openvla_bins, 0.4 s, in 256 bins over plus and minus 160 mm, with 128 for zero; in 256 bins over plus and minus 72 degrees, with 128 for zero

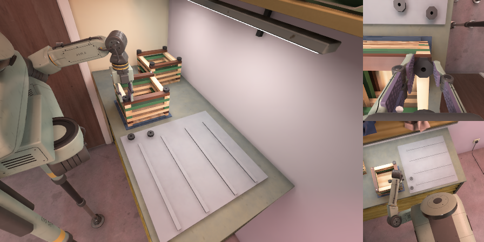R -262 -113 784, -10 72 69, -87 28 -41, 32. Base. Camera 674, 10 -72 -69

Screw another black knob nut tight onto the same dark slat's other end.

128 128 128 122 172 171 47 128 128 128
